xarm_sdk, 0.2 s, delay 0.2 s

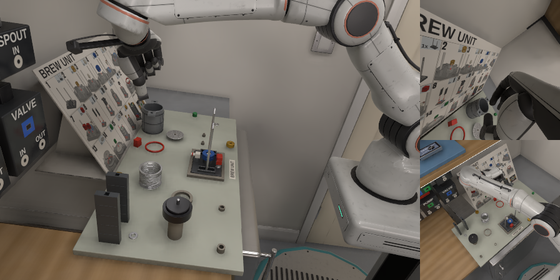R 754 12 1035, -17 -27 -95, 46 -87 16, 11, tips 24 44 155, 25 90 157, 9 62 105, -14 57 94, -30 56 85. Base. Camera 497 716 1342, 7 -86 -51, -98 -15 12
arm.set_servo_cartesian([754.0, 12.4, 1034.6, 170.4, 15.8, 25.4])
arm.set_gripper_position(67)
arm.move_thumb(24.4, 44.1, 155.1)
arm.move_index(24.5, 90.3, 156.8)
arm.move_middle(8.9, 61.9, 105.0)
arm.move_ring(-13.8, 57.2, 93.7)
arm.move_little(-30.4, 55.5, 84.8)
base.move(0.0, 0.0, 0.0)

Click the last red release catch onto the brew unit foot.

arm.set_servo_cartesian([766.9, 11.2, 979.4, 166.9, 17.9, 54.6])
arm.set_gripper_position(64)
arm.move_thumb(24.3, 43.3, 155.5)
arm.move_index(24.3, 89.7, 156.6)
arm.move_middle(8.8, 61.8, 105.1)
arm.move_ring(-13.9, 57.3, 93.2)
arm.move_little(-29.8, 55.3, 84.0)
base.move(0.0, -0.1, 0.0)
